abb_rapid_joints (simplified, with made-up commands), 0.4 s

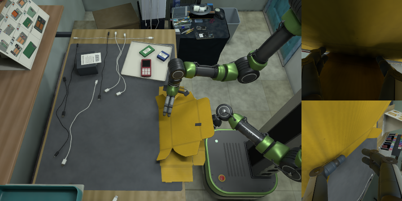R joints -6 10 94 7 -101 -69, 553 -63 864, 19 71 -67, 15 66 74, 39, tips 0 -24 144, 12 32 147, -12 32 147. L joints -48 -9 95 -62 -81 -22, 488 11 819, 81 -19 -55, 19 98 -7, 121, tips 0 70 145, 12 -69 146, -12 -66 147. Torso joints 637. Base. Camera 623 476 1890, 1 -51 -86, -100 -1 -1
T_ROB_R: MoveAbsJ [-5.5,10.2,94.2,7.1,-100.7,-69.1], v10, fine, tool0;
T_ROB_R: g_MoveTo 39.2;
T_ROB_R: Set_thumb [0.0,-23.9,144.0];
T_ROB_R: Set_index [11.5,32.4,146.7];
T_ROB_R: Set_middle [-11.5,32.4,146.7];
T_ROB_L: MoveAbsJ [-47.9,-8.5,95.4,-62.4,-80.7,-21.6], v10, fine, tool0;
T_ROB_L: g_MoveTo 120.6;
T_ROB_L: Set_thumb [0.0,70.1,144.7];
T_ROB_L: Set_index [11.5,-69.0,146.3];
T_ROB_L: Set_middle [-11.5,-66.2,147.2];
Set_torso [636.9];
Set_base [0.0,0.0,0.0];

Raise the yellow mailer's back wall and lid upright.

T_ROB_R: MoveAbsJ [2.4,11.4,91.3,21.7,-100.9,-83.0], v150, fine, tool0;
T_ROB_R: g_MoveTo 82.2;
T_ROB_R: Set_thumb [0.0,-66.1,143.8];
T_ROB_R: Set_index [11.5,32.8,146.8];
T_ROB_R: Set_middle [-11.5,32.8,146.8];
T_ROB_L: MoveAbsJ [-47.1,-8.7,94.4,-61.2,-79.2,-22.0], v30, fine, tool0;
T_ROB_L: g_MoveTo 117.9;
T_ROB_L: Set_thumb [0.0,67.4,145.7];
T_ROB_L: Set_index [11.5,-66.8,147.2];
T_ROB_L: Set_middle [-11.5,-66.6,146.7];
Set_torso [634.9];
Set_base [-0.1,-0.2,0.0];
